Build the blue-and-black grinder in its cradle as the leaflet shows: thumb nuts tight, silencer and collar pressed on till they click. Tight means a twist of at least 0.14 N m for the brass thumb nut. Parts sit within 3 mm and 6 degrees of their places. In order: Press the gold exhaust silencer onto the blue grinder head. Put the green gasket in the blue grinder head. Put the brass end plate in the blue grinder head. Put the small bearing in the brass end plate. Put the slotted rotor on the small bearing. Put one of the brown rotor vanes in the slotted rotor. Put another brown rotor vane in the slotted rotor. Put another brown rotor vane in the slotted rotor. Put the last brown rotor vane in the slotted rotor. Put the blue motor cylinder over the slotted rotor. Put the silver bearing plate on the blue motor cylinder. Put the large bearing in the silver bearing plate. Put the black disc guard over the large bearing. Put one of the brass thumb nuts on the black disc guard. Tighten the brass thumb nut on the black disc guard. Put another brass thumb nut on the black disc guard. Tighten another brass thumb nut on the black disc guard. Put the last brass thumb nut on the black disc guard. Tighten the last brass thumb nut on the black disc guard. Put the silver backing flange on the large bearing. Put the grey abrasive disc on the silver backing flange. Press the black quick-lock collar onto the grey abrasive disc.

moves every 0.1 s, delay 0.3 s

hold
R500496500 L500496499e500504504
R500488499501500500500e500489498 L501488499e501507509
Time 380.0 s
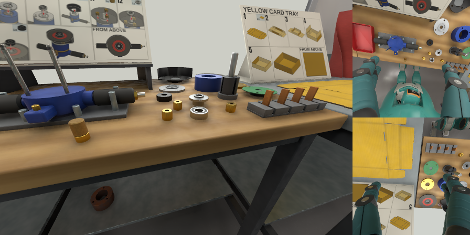C527 R580465336500600501407500464126t500425646i512574647m488574647e620442282 L465456306500600500594500535126t500575645i512426647m488426647e407418265 E479527

R500483499e501482497 L501482499501500500500e503505509
R500485500e500479496 L500485500e503503508
R499492501499500500500e500484498 L499493501e503507508
R499500501 L499501502499500500500e502511507
hold
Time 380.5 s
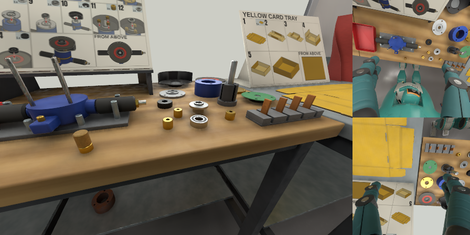C527 R580464335500600502407500464126t500425646i512574647m488574647e620441281 L466455305500600500594500535126t500575645i512426647m488426647e408424267 E479527

hold
hold
hold
B500502498
B502508494
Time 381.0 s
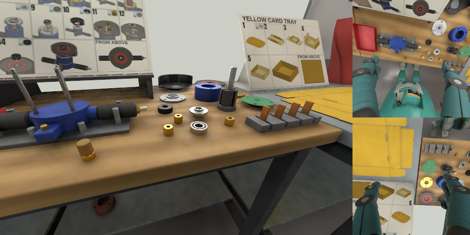C527 R580466335500600501406500465126t500425646i512574647m488574647e620441280 L466457305500600500594500535126t500575645i512426647m488426647e409430269 E479527

B504516488
L498500499 B506523483
B508528480
B508530479
B508528479
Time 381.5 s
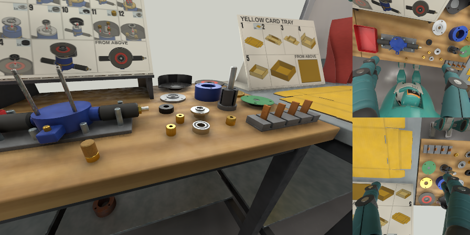C527 R580466335500600501406500465126t500425646i512574647m488574647e620441281 L466457305500600500594501535126t500575645i512426647m488426647e409430268 E479527

B506524482
B504517487
B502508494
hold
hold
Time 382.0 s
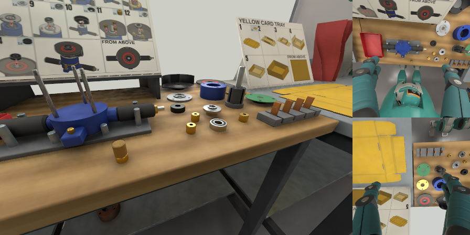C527 R580466335500600501406500465126t500425646i512574647m488574647e621441281 L466457305500600500594500535126t500575645i512426647m488426647e410430269 E479527

hold
hold
hold
hold
hold
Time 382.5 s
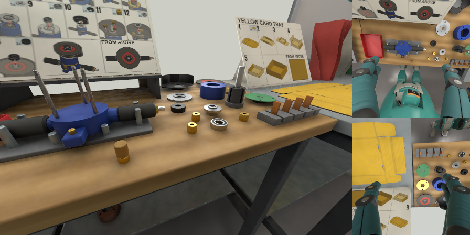C527 R580466335500600501406500465126t500425646i512574647m488574647e620441280 L466457305500600500594500535126t500575645i512426647m488426647e409430269 E479527

E503498
E519486
E543468
E559456
E554460
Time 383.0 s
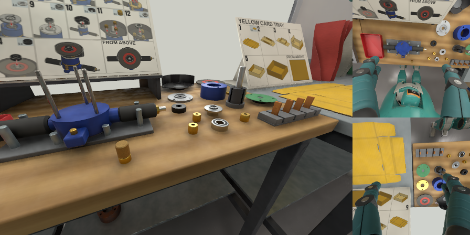C527 R581466335500600501406500465126t500425646i512574647m488574647e620441280 L466457305500600500594500535126t500575645i512426647m488426647e409430269 E479527

hold
hold
hold
hold
hold
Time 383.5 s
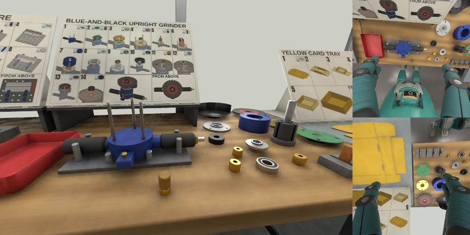C516 R605471310500600501401500489126t500425646i512574647m488574647e630446247 L486462309500600500599500511126t500575645i512426647m488426647e422435288 E493516

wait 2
L486503496500495500500e483493493
L470506492500489500500e465488485
L458507490500485500500e454483476
L453509488500483500500e451487472
L451509487500483500500e452496472
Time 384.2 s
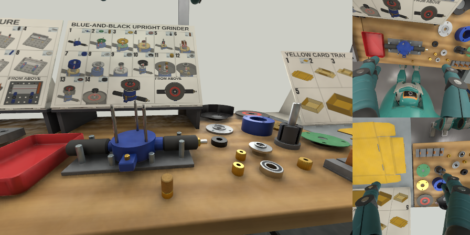C516 R606471309500600501401500490126t500425646i512574647m488574647e630446246 L483463308499600500599501515126t500575645i512426647m488426647e420434288 E494516

L450509487499483500500
L450509487499482500500
L450509487500482500500
L450509487500482500500
L450510487499482500500
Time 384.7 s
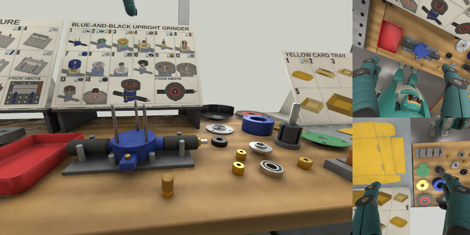C516 R606471309500600501401500490126t500425646i512574647m488574647e630446246 L457468302500600500589500546126t500575645i512426647m488426647e394430274 E494516

L451510487499482500500e469507460
L451509487500482501500e473506458
L450509487500482501500e476508457
L450510487500482500500e479509456
L450509488500483500500
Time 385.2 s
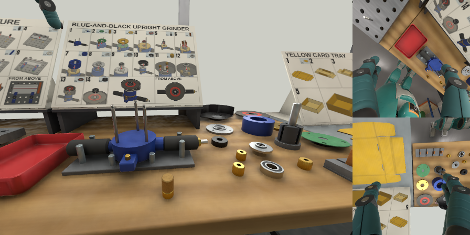C516 R606471309500600501401500490126t500425646i512574647m488574647e630446246 L430474294501600500568500573126t500575645i512426647m488426647e374435254 E494516

L450510488500483501500
L450510487499482501500
L450509487500482500500
L451509487500482500500
L453510487500483501500
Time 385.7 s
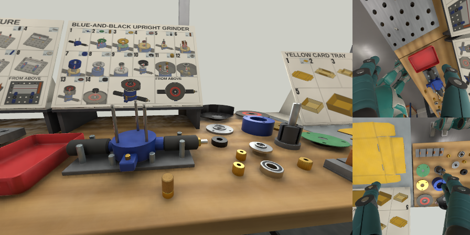C516 R606471309500600501401500490126t500425646i512574647m488574647e630446246 L402479288500600500540500592126t500575645i512426647m488426647e362439230 E494516

L461511490500486501500
L472510493500490501500
L485506496500495501500
hold
hold
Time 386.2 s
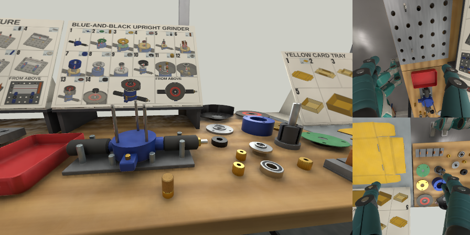C516 R606471309500600501401500490126t500425646i512574647m488574647e630446246 L378484281500600500510500599126t500575645i512426647m488426647e360442212 E494516

L500500500500500500500
hold
hold
R488503497 L516501501t500492500i500509500m500509500
R475507493 L532503501t500488500i500512500m500512500
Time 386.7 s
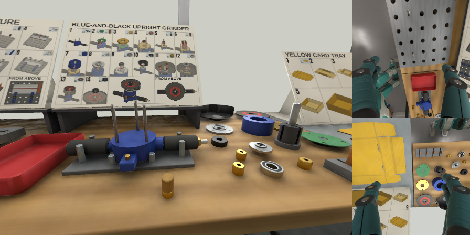C516 R606471309500600501401500490126t500425646i512574647m488574647e630446246 L376485281500600500508500600126t500575645i512426647m488426647e360442209 E494516

R465509490 L544504501499500500500t500489500i500511500m500511500
R458511488 L550504501t500491499i500511499m500511499
R456511488 L553504501499501499500t500493500i500511500m500511500
R456511488499500501500 L553504501t500494500i500511500m500511500
R455512488 L553504501t500494500i500512500m500512500
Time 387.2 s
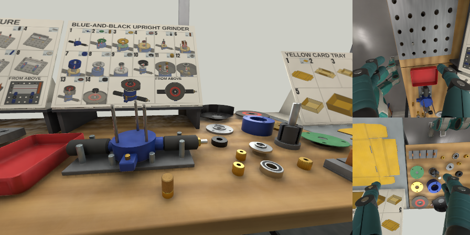C516 R594474306501600501401501490126t500425646i512574647m488574647e629444246 L391487281499600500508500600108t500564646i512438647m488438647e360442213 E494516

R455512488 L553504501t500493500i500512500m500512500e508495540
R456511488500501501500 L553504501499501499500t500493500i500512500m500512500e512494544
R458511488 L553504500t500492500i500512500m500512500e516494546
R466511491 L553505500t500491500i500512500m500512500e522495549
R476510494 L553504501499500499500t500491500i500512500m500512500e526494549
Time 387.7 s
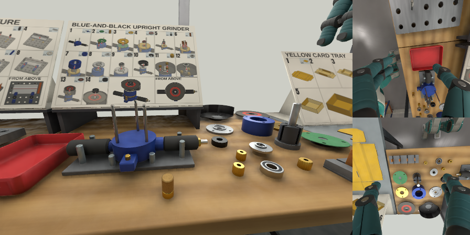C516 R572480300501600500401501490126t500425646i512574647m488574647e621426245 L417489281499600499508501600084t500555646i512453647m488453647e363441232 E494516

R488507497 L553504501t500491500i500512500m500512500
L553504501t500491500i500512500m500512500
L553504501500501500500t500489500i500505500m500505500
L553504500499501500500t500488500i500505500m500505500
L552505500t500488500i500504500m500504500e545494535
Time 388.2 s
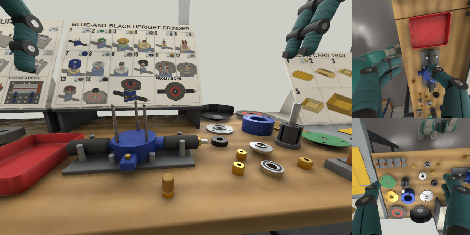C516 R556485296501600500400501490126t500425646i512574647m488574647e611416247 L446491281499600497509503600055t500543646i512470647m488470647e376437259 E494516

R500500500 L551507501t500488500e546495530
L547512501500501499500t500493498i500507498m500507498e544501526
L543517500t500497500i500501500m500501500e541505522
L535524501t500495498i500504499m500504499e534510518
L527529501500500499500t500489497i500507498m500507498e528512514
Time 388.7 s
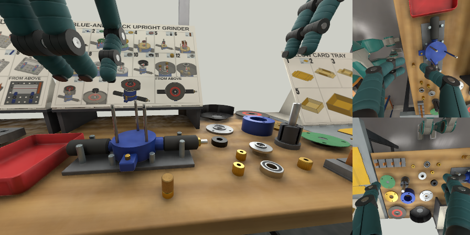C516 R556485296500600500400500490126t500425646i512574647m488574647e611416247 L474494282499600497510504599030t500526646i512479647m488479647e401435281 E494516

Re502503501 L518533500t500499500i500501500m500501500e520517512
L512533500i500496501m500496501
L506531499t500505502
L503523500i500496501m500496501
L501515500
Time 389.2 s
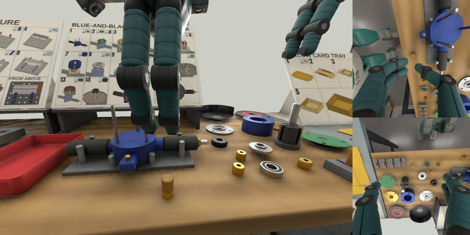C516 R556486296500600500400500490126t500425646i512574647m488574647e611416247 L493509282499600496511504599015t500517644i512485645m488485645e419440290 E494516

L500507500
hold
hold
hold
L498509501
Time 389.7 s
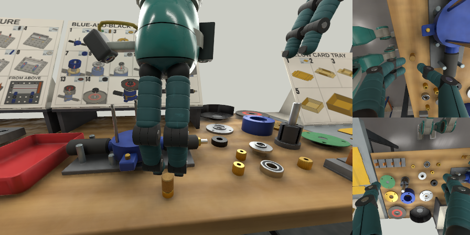C516 R556485296500600500400500490126t500425646i512574647m488574647e611416247 L494518282500600496511504599024t500521645i512480647m488480647e422447292 E494516

L497517503
L497520503
L498518503
L499514501
L500510500
L500506500
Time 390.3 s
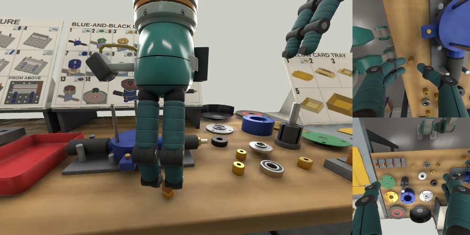C516 R556485296500600500400500490126t500425646i512574647m488574647e611416247 L493524283500600496511504599024t500521645i512480647m488480647e421450293 E494516

L500502500
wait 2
Lt500496500i500505500m500505500
hold
Lt500496500i500505500m500505500
Lt500496500i500505500m500505500
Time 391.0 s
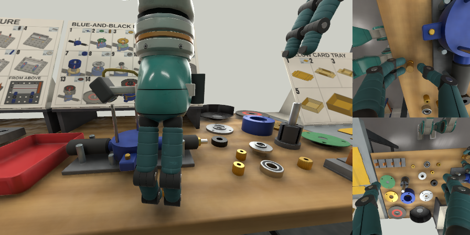C516 R556485296500600500400500490126t500425646i512574647m488574647e611416247 L493529283500600496511504599024t500521645i512480647m488480647e421453294 E494516

Lt500496500i500505500m500505500
Lt500496500i500505500m500505500
Lt500496500i500505500m500505500
Lt500501500i500501500m500505500
Lt500498499i500502499m500502499
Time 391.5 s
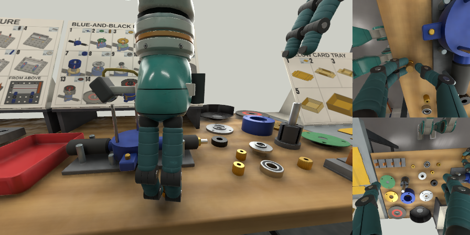C516 R556485296500600500400500490126t500425646i512574647m488574647e611416247 L493529283500600496511504599011t500515645i512487647m488487647e421453294 E494516

Lt500494498i500505498m500504498
Lt500492497i500505498
Lt500494497i500504498
Lt500494498i500505498m500505498
hold
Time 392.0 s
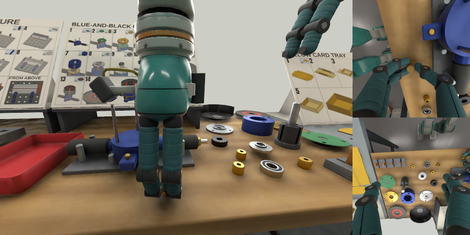C516 R556485296500600500400500490126t500425646i512574647m488574647e611416247 L493529283500600496511504599007t500514645i512489647m488490647e421453294 E494516

hold
L500494500t500494498
L500488500
L500483500
L500482500t500493497
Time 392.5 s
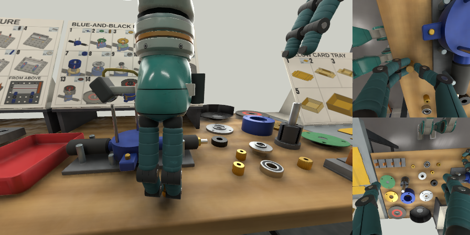C516 R556485296500600500400500490126t500425646i512574647m488574647e611416247 L493529283500600496511504599006t500513645i512490646m488490647e421453294 E494516

L500488500i500505498m500506497
hold
hold
L498484502499504500500i500506498e496489497
L494469503500510500500t500493497e493479493
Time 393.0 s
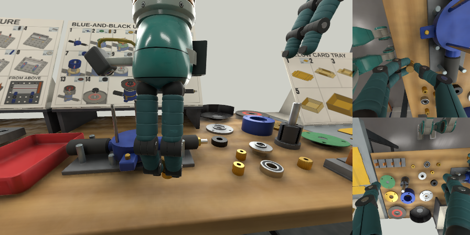C516 R556485296500600500400500490126t500425646i512574647m488574647e611416247 L493521283500600496511504599006t500513645i512490646m488490647e420449293 E494516

L488464506500521500500m500507498e487483492
L483467510500530501500t500492497e483489492
L480475511500534501500e480494492
L479480512500536500500
L479484511500536500500
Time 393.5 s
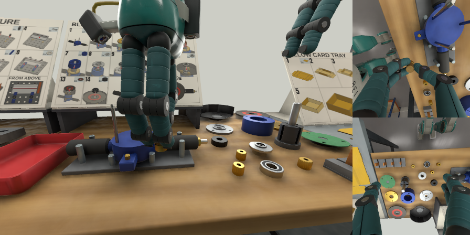C516 R556485296500600501400500490126t500425646i512574647m488574647e611416247 L491513284499600496522504597005t500513645i512490646m488490646e417443290 E494516

L481487510500534500500
L487502507500524501500
L493518504500513501500
L497528501500506500500
L499532500
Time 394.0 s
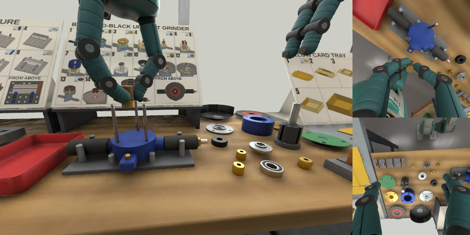C516 R556485296500600500400500490126t500425646i512574647m488574647e611416247 L479500290497600497580504559005t500512645i512490646m488490647e407442286 E494516

L500530500
L501525500
L501515500e500504501
L500507500
L500502500
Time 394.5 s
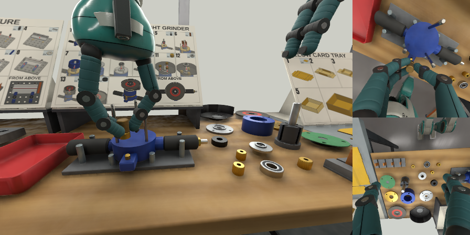C516 R556485296500600500400500490126t500425646i512574647m488574647e611416247 L477514292496600497587505549005t500512645i512490646m488490647e405451288 E494516

hold
hold
hold
L500503500500500501500
L500507499499500502500
L500507499
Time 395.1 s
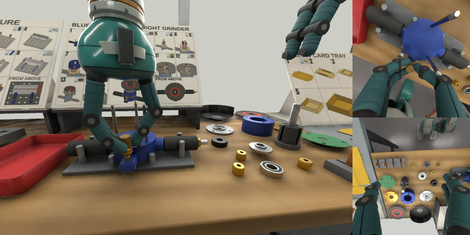C516 R556486296500600500400500490126t500425646i512574647m488574647e611416247 L477519291496600498587504549005t500512645i512490646m488490647e406453288 E494516

L500505500
L500503500
hold
hold
L500503500
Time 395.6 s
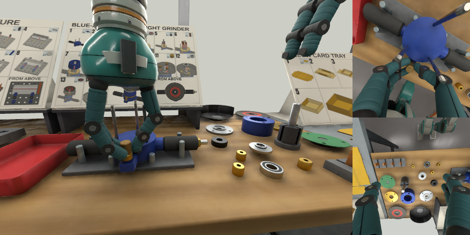C516 R556486296500600500400500490126t500425646i512574647m488574647e611416247 L477521291495600497587506549005t500512645i512490646m488490647e407454289 E494516

L500505500
hold
hold
L499500500
L499498500
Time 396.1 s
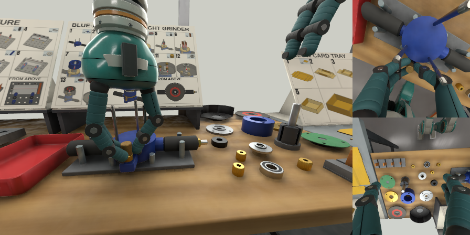C516 R556486296500600500400500490126t500425646i512574647m488574647e611416247 L477522291495600497587506549005t500512645i512490646m488490647e407455289 E494516

L500498500
L500498500
Lt500493497m500508496
hold
Lt500495498i500504498m500506497
L500500500t500498499i500501499m500502499
L500501500t500501500i500499500m500499500
L500501500t500502500i500498500m500498500
